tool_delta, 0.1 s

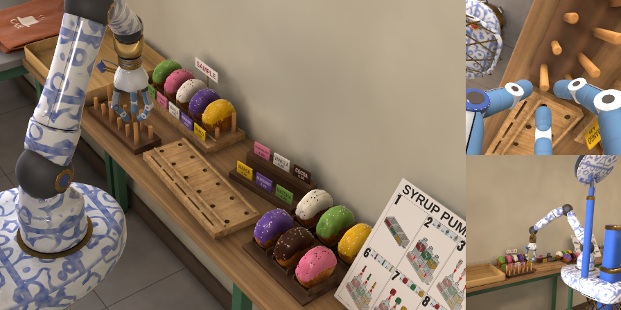R -227 1053 1534, 0 100 1, 83 0 55, 25, tips 0 -21 147, 18 10 147, -18 10 147. Base. Camera 1170, 2 61 79, 100 -3 0

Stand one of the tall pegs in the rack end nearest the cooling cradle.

R497503504500500500499t500499500i500500500m500499500 B500500500
